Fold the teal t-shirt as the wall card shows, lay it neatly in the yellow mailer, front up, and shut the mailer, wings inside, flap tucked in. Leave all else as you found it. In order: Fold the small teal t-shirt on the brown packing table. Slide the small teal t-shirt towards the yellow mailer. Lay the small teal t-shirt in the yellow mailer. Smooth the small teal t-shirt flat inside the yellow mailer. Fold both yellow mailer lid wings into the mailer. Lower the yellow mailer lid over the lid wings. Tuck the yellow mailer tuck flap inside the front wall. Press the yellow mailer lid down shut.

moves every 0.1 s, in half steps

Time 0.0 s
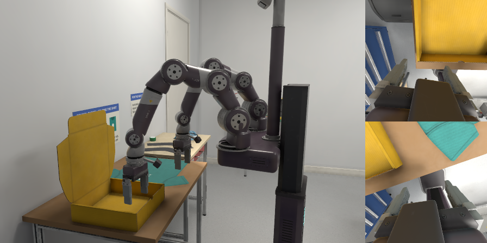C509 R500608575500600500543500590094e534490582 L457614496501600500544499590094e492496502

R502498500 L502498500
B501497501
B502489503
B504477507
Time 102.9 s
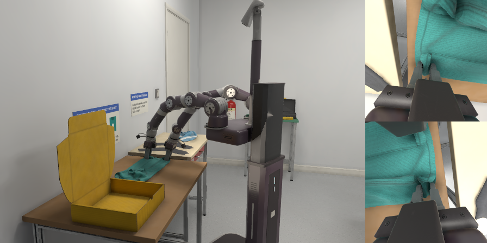C509 R473642707472596508529500596016e536536697 L438643716483598505471500404016e487541678

R502506494 L500506492
R502506494500500500494 L500506494500500500495
R502506494 L502504494
R502506494500500498497 L502506494500500498496
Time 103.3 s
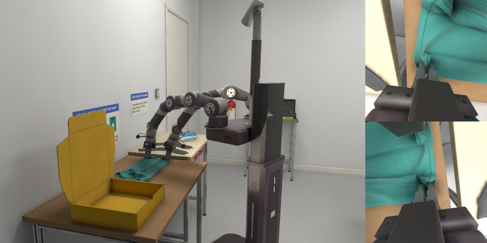C509 R472642705471595509529500596007e536536696 L438643715483598506471500404008e487540677

R502506494 L502506492
R502506494 L502506492
R502506494498500500495 L500506492
R502506494
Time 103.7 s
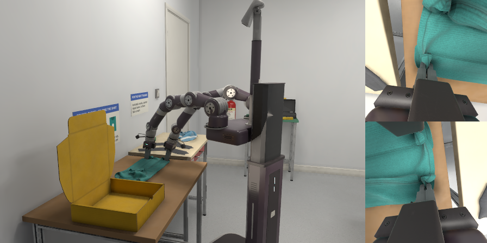C509 R472642705472596508529500596004e536536696 L437643714483598506471501404007e486540677

L502504494
R504506496500500500500
R504506498 L502506496
hold
hold
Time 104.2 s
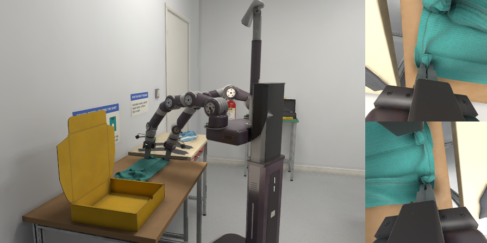C509 R472642704472595509529500596004e536536696 L437643714483598506471501404007e486540677

R502502496 L502502494498500500500
R502496492 L502496490
R500488488 L500488488
R500480486 L500480486
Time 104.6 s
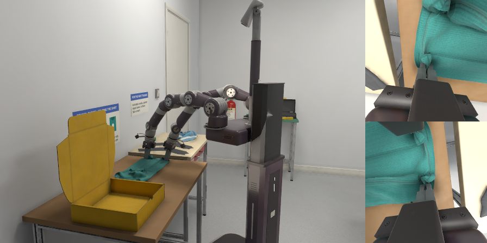C509 R472641703472596509529500596004e536535695 L437642712483598505471500404007e486538676

R500472482 L500470482
R498468478 L500466480
R498468476 L498464478
R496466476 L498466476498498500500
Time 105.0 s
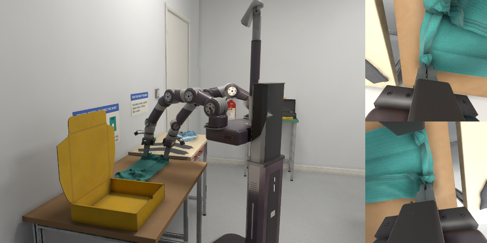C509 R471634698472596509529500596004e537531692 L436635708483598505471500404007e485530674

R496466476498498500500 L496466476
R496466474 L496466476
R496468474500500500500 L496466474
R496468474 L494468472500500502500
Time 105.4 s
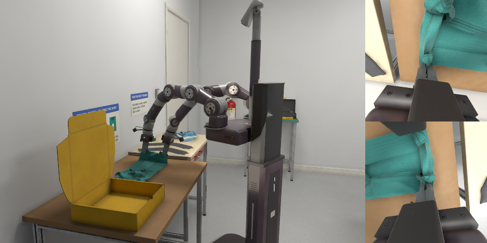C509 R469627693472596508529500596004e537526689 L435628702483598505472500404007e485523670

R496470472500500502500 L494470472
R496470472 L496468472
R496470472 L496468472
R496470472 L496470472
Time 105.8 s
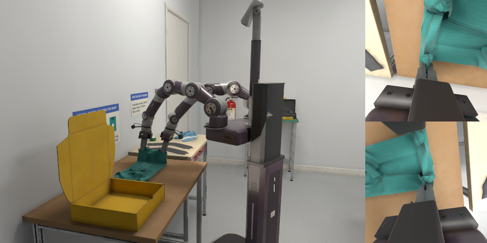C509 R468621686471595508528500596004e538522686 L433622696482598505471500404007e485516666

R494470472500500502500 L494472472500500502500
R494472470 L494470470
R496472470 L496472470
R496472470 L496472470
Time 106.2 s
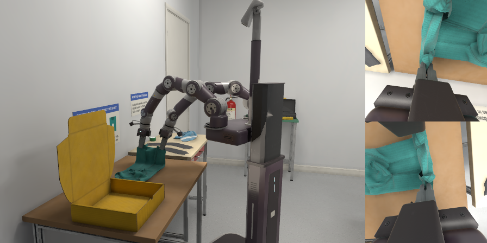C509 R466615680470595509528500596004e539519682 L432616690481598505471500404007e485510662

R496474470500500502500 L494474470500500502500
R494476470 L494474470
R496480474 L496478474
R496484478 L496482480
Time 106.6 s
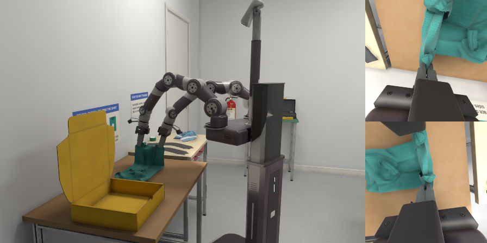C509 R465611674469595509529500596004e540518679 L430611684480598506471500404007e485505658

R498486484 L498488484
R500490490 L500490490
R502494494 L502492494
hold
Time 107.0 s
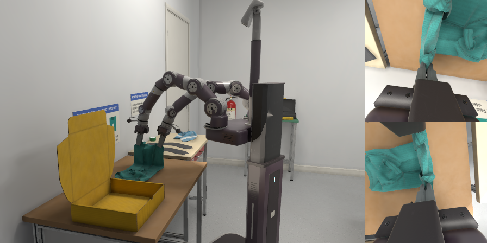C509 R464609672469595509529500596004e540518677 L429610682481598506471500404007e485504656

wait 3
L502498500500500502500
B498503500
B494512500
B488524500
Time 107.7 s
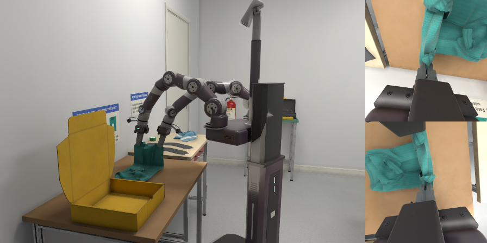C509 R464609671469595508529501596004e539518675 L429610680480598505471499404007e484504653

B481536500
B476545500
L500498494 B473551500
B472553500
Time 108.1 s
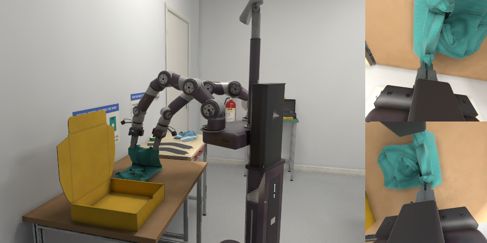C509 R457609649469595509528500596004e533518655 L423610659480598506471500404007e478503634

B473552500
B475547501
B479540501
B484530500
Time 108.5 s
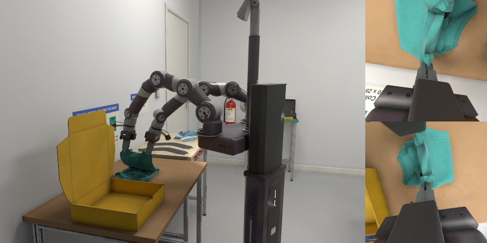C509 R450609627470595509528500596004e526518633 L416610637480598506471500404007e472504612

B491518500
hold
hold
hold
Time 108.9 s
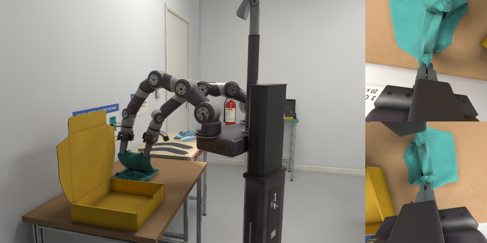C509 R449609623469595509528500596004e525517628 L414610633480598505471499404007e470504607

hold
hold
hold
hold
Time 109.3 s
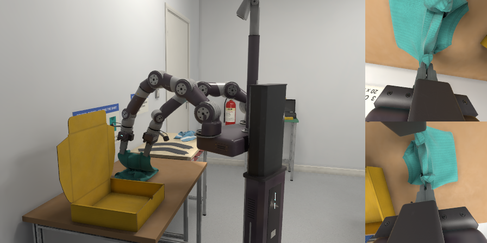C509 R449609622469595509528500596004e525518628 L414610632480598506471500404007e470504607

hold
hold
hold
hold
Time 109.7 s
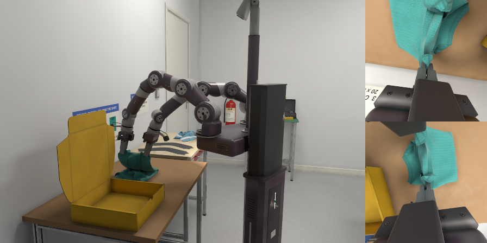C509 R449609623469595509528500596004e525518628 L414610633480598505471499404007e470504607

R502502496 L502500496
R502506494498500502500 L500504494498500500500
R500510490496500502500 L500510490496500502500
R498512486494500502500 L498514488494500502500
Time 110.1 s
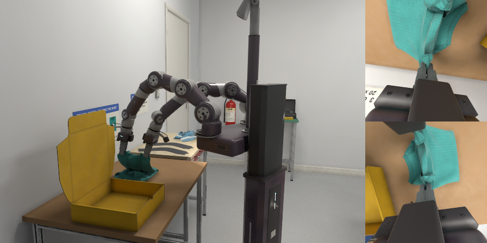C509 R448611621469595508528502596004e524519628 L414611631480598504471498404007e470505607

R498518482492500504500 L498518484494500502500
R498522480492500504500 L496520482492500502500
R500524482492500504500 L496522480492500502500
R498522482492500504500 L496522482492500502500
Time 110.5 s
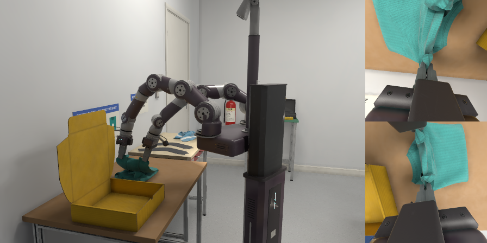C509 R447616617467594503528507596004e524523627 L413616628479598499471493405007e468508607

R498524482492500504500 L498524484492500502500
R498526484492500502500 L498524484492498502500
R500524486492500502500 L498522486492498502500
R500524486492500504500 L498524486492500502500
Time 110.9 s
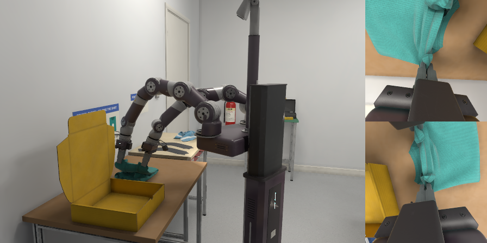C509 R446622614466594498529513595004e523528626 L412622624478597493472487405007e466513608

R500526486492500504500 L498524488494500502500
R500526488494500502500 L500524488494500502500
R500526488494500502500 L500524488494500502500
R500526488494500504500 L500526490494500502500
